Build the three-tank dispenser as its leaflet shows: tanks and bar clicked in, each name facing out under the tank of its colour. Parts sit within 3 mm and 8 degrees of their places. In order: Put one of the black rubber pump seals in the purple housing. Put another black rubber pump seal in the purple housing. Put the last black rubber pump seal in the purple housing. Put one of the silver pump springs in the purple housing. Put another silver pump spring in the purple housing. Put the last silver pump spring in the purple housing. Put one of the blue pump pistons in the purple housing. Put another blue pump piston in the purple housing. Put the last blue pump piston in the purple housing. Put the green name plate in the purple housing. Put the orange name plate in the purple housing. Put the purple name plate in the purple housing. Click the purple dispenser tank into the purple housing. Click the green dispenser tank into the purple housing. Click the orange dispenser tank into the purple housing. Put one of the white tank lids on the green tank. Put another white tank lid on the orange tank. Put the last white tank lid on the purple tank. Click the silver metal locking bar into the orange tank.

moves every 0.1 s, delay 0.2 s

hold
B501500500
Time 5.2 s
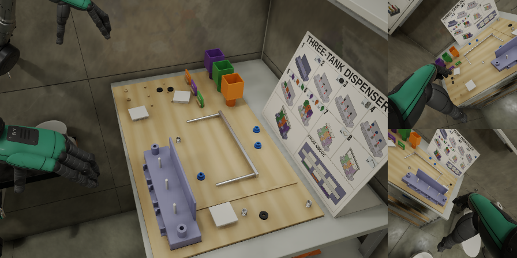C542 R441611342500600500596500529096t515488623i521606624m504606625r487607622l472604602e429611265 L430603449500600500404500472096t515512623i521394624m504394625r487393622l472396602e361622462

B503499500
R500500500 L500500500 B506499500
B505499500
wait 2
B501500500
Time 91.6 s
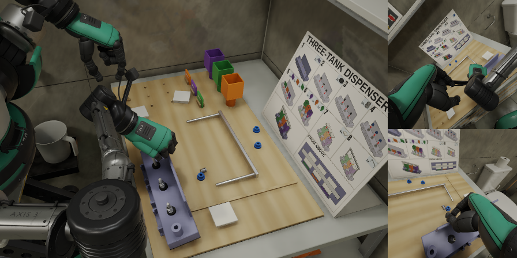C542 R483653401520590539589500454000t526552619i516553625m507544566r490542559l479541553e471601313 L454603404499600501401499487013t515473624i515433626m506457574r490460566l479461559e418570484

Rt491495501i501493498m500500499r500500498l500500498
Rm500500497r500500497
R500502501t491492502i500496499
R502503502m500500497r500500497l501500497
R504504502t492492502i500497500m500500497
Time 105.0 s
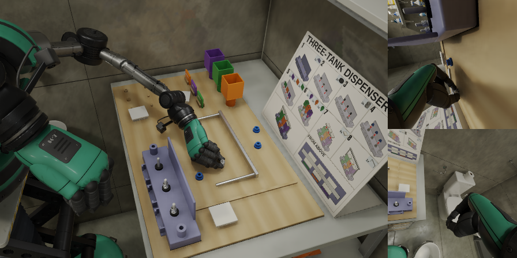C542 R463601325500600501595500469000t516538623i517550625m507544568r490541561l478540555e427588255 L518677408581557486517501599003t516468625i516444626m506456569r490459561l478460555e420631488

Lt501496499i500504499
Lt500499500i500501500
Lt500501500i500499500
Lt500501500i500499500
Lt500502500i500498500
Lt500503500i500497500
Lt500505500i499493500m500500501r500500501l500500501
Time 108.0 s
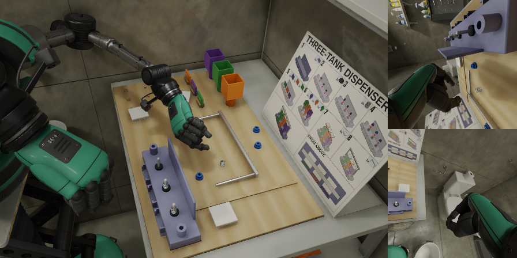C542 R463601325500600501595500469000t516538623i517550625m507544568r490541561l478540555e427588255 L508657410581557486517501599016t516475624i515432625m507457574r490460566l478461560e413621495

hold
L503502500502501505500t500499500
L507505499503503511500t499496499i500503499m500499498r500500498l501500499
L512507499504505516500t500498500i500501500m500499500r500499500l501500500e525497488
L513510499505505518500t500498500i500501500
L514510499506506519500t500498500i500501500m500500499r500500499l500500499
L513511498506506520500t500501500i500500501m499500501r500500501l500500501
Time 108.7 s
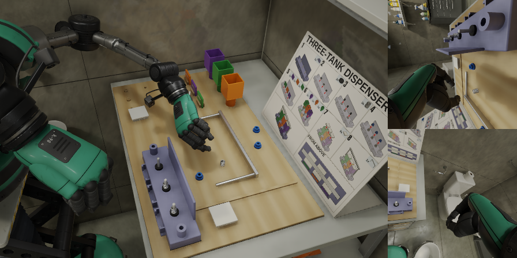C542 R463601325500600501595500469000t516538623i517550625m507544568r490541561l478540555e428588255 L510659409572567485521500598013t515473624i515433624m507456573r490460565l479461559e418621492

Rt500504499 L514509498505506519500t500499500i500501500m499500500r500501500l500500501
L514510498505505519500t500497500i500502500m500500499r500500499l500500499
L514511498506505519500t500501500i500501500m500500501r500500501l501500500
L513511498506505519500m500500501r500500501l501500500
L511509498505505516500r500500501l500500501
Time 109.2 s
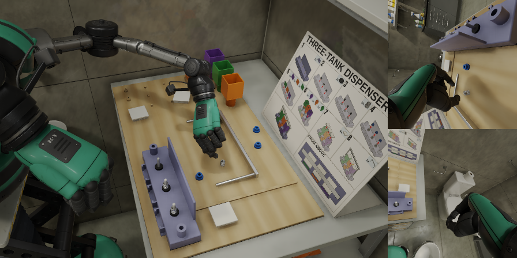C542 R463601325500600501595500469000t516539623i517550625m507544568r490541561l478540555e428588255 L516665409545588485531500595011t515471624i516433625m506456573r490460566l479461560e434621481

L509507499504504513500
L505504500503502508500
Rt500503499 L502501500
hold
hold
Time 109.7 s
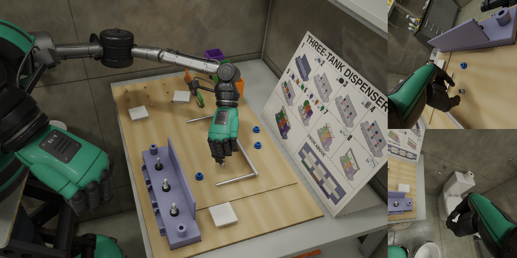C542 R463601325500600501595500469000t516539623i517550625m507544568r490541561l478540555e428588255 L520670408520597490539502592013t515473624i516433625m506456574r490460566l478461560e447619464

hold
hold
L500501500
hold
hold
hold
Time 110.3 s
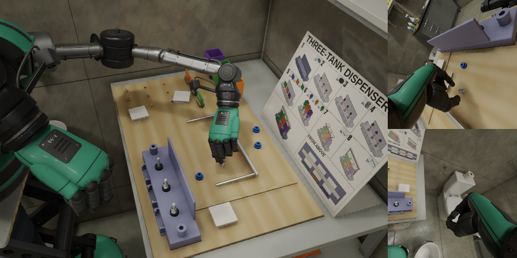C542 R463601325500600501595500469000t516539623i517550625m507544568r490541561l478540555e428588255 L520670408520597490538501592013t515473624i516433625m506456574r490460566l478461560e447619464

L500503500500500499500
L500507501
L500510501500500499500
L500509500
L500509500
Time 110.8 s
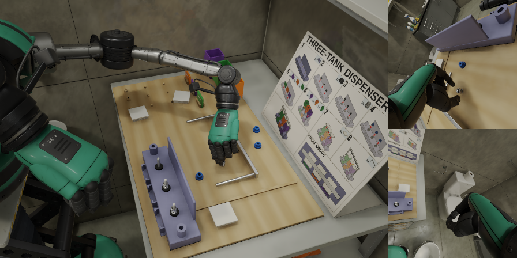C542 R463601325500600501595500469000t516539623i517550625m507544568r490541561l478540555e428588255 L520672408521597490538501592013t515473624i516433625m506456574r490460566l478461560e447620464

Ri500498499 L499508500
L499506500
hold
Rt500503499
Ri500501500
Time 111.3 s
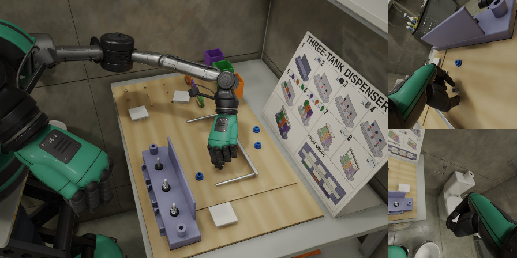C542 R463601325500600501595500469000t516538623i517549625m507544568r490541561l478540555e428588255 L520676408521597490538501592013t515473624i516433625m506456574r490460566l478461560e446622464

Rt500503499
Lt500496500i500505500
hold
Li500505500
Lt500497500i500505500
Rt500503499 Lt500497500i500505500
Li501506500
Lt500497500i501506500
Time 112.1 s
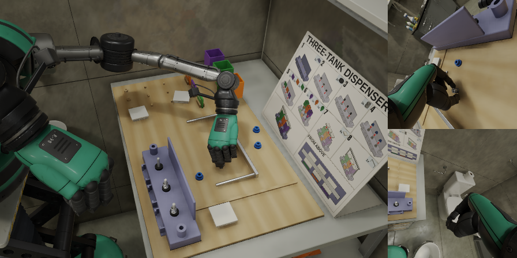C542 R463601325500600501595500469000t516537623i517549625m507544568r490541561l478540555e428588255 L520676408521597490538501592006t515469624i516439626m506456574r490460566l478461560e446622464

Lt500499500i500503499
Lt501494498i501506497m500500498r500500498l500500498
Lt501493498i501506497m500500497r500500497l501500497
L500498500t500491498i501507498m500500497r500500497
L500494500m500500497r500500497l501499497
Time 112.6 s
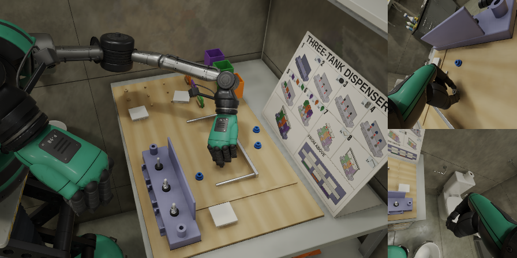C542 R463601325500600501595500469000t516537623i517549625m507544568r490541561l478540555e428588255 L520676408521597490538501592003t515468624i516443626m506456574r490460566l478461559e446622464

L498484500m500500497r500500497e500490505
Rt500502499 L493473499500501500500t501493498i501508497m500500497r500500497l500500498
L481465497m500500497r500500497l500500498
L467463494500502500500
Ri500502500 L457464493500502500500t502493498i501507498m500500497r500499498l500499498
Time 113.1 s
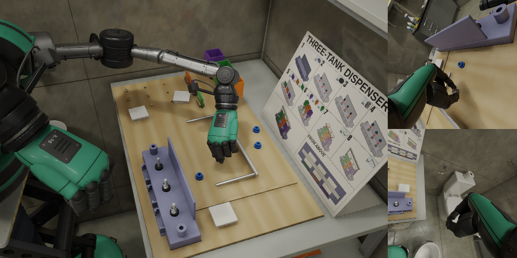C542 R463601325500600501595500469000t516537623i517549625m507544568r490541561l478540555e428588255 L519670408521597490539501592002t515467624i516443626m506456569r490460561l479460555e446619466

L452465492500502500500e479487529
L451467492500502500500e479487526
L451467491500503501500m500500498r500499499l500499499e481486522
L451474491499503501500
L452483491499503501500
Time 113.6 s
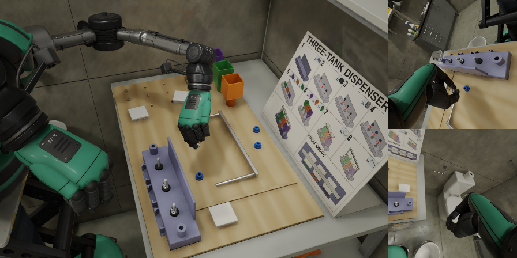C542 R463601325500600501595500469000t516537623i517549625m507544568r490541561l478540555e427588255 L499653405522597490541500591002t516467624i516443626m506456566r490459558l478459553e436613480

Rt500503499 L459499493
L471518495
L484529497500501501500
L493530498e496508502
L498521499
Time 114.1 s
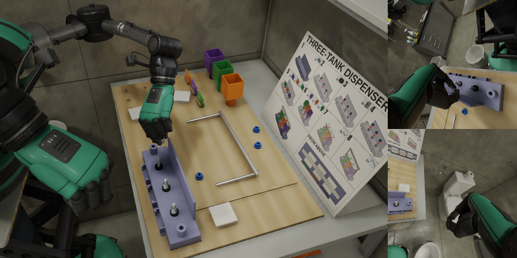C542 R463601325500600501595500469000t516537623i517549625m507544568r490541561l478540555e427588255 L478648401521597489545500590002t516467624i516443626m506456564r490459558l478459552e428612488

L500510500
hold
hold
hold
L500500500
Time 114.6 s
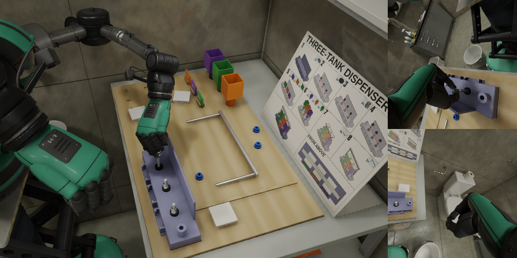C542 R463601325500600501595500469000t516537623i517549625m507544568r490541561l478540555e428588255 L476657400521597489545501589002t516467624i516443626m506456564r490459558l478459552e427615488

L499502499500500501500
L498503498
L498504498500500501500
L499504499
L500505499
L500506500
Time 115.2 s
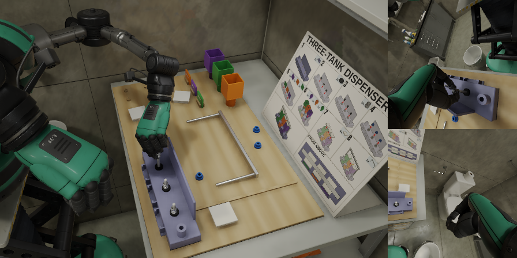C542 R463601325500600501595500469000t516537623i517549625m507544568r490541561l478540555e428588255 L476659400519597489545501589002t516467624i516443626m506456564r490459558l478459552e427615488

L500506500
L500506500
L500506500
L499506500
L499505500
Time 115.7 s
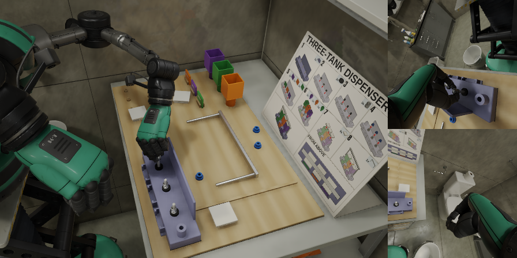C542 R463601325500600501595500469000t516537623i517549625m507544568r490541561l478540555e428588255 L476662400519597489545501589002t516467624i516443626m506456564r490459558l478459552e427616488

L500505500
L500506500
L500506500
L500506500
L500505500
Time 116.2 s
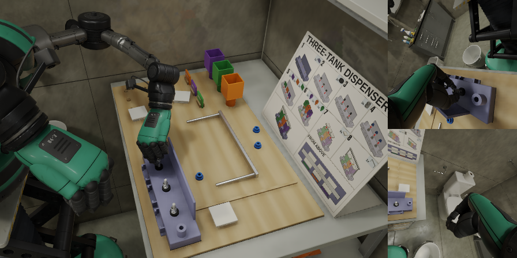C542 R463601325500600501595500469000t516537623i517549625m507544568r490541561l478540555e428588255 L476665400519597489545501589002t516467624i516443626m506456564r490459558l478459552e426617488

L500505500
L499505500
hold
hold
L500500500
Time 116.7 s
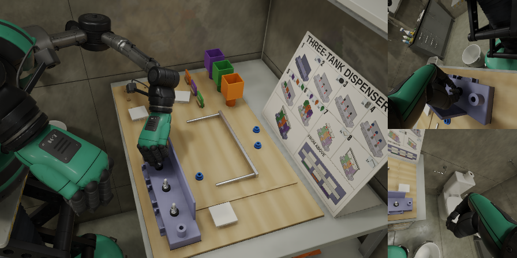C542 R463601325500600501595500469000t516537623i517549625m507544568r490541561l478540555e428588255 L476667400519597489545501589002t516467624i516443626m506456564r490459558l478459552e426619488

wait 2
Lt500496499i500503499
Lt500501500i500501500
Li500499500
Lt500502500i500498500
Lt500502500i500498500
Lt500503500i499497500
Lt500506500i499491500m500501503r500500502l500501502
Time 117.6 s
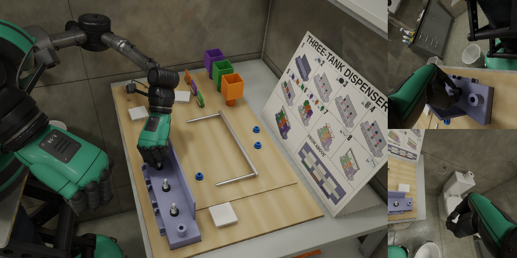C542 R463601325500600501595500469000t516537623i517549625m507544568r490541561l478540555e428588255 L476668400519597489545501589006t515469624i516441626m506456564r490459558l478459552e426619488

Lt500503500i499492500m500501505r500500504
Lm500500504r500501503l501503504
Lm500500502
Lm500500502r500500502l501502503
Lm500500502r500500502l500500502
L500496500m500500502
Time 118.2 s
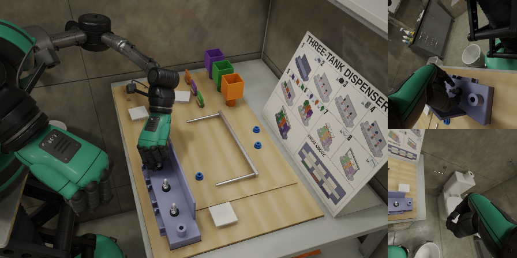C542 R463601325500600501595500469000t516537623i517549625m507544568r490541561l478540555e428588255 L476668400519597489545501589014t515473624i515433626m506457569r490459561l479462556e426619488

Ri500501500 L500491500m500500502r500500502l500500501
L500480500m500500502l500500501
L500469500m500500502r500500502l500500501e502487501
L504457500500498500500m500500502l500499501e505482499
L510449499500495500500m500500502r500500502e508481496
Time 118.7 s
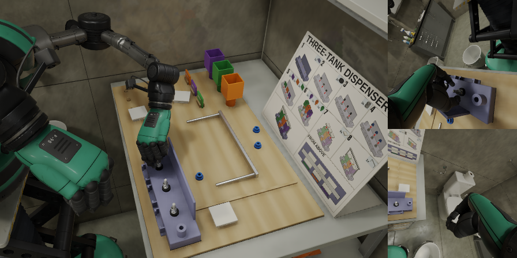C542 R463601325500600501595500469000t516537623i517549625m507544568r490541561l478540555e428588255 L476662400519597489545501589013t515473624i515433626m506457572r491459564l479462558e426618488

L522455497500491500500l500499501e512483493
L534472496500485501500e515487489
L542496495500482501500
L545514495500481500500
L540530495500483499500
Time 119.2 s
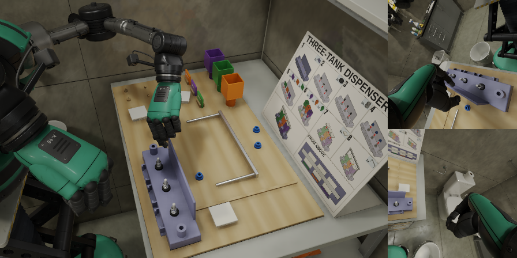C542 R463601325500600501595500469000t516537623i517549625m507544568r490541561l478540555e428588255 L486644399520598492531501595013t515473624i515433626m507457574r491459566l478461560e431610486

L532537497500486499500
L522540498500490499500e505512493
L514540499500493499500e502512496
Ri500502500 L507538499e501512497
L502533499
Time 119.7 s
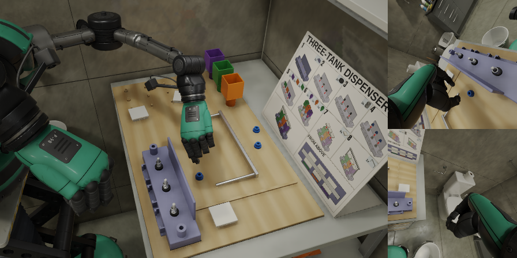C542 R463601325500600501595500469000t516537623i517549625m507544568r490541561l478540555e427588255 L502659397521598497508501600013t515473624i515433626m507457574r491459566l478461560e437613480

L501523500500499499500
hold
hold
hold
hold
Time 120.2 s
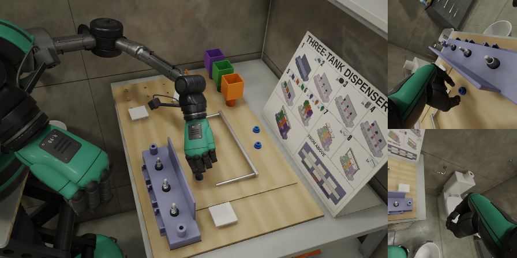C542 R463601325500600501595500469000t516537623i518549625m507544568r490541561l478540555e428588255 L504671397522598498505501600013t515473624i515433626m507457574r491459566l478461560e437618479

L499504500
L498508500500500499500
L498510500
L500509500
L500509500
L500509500
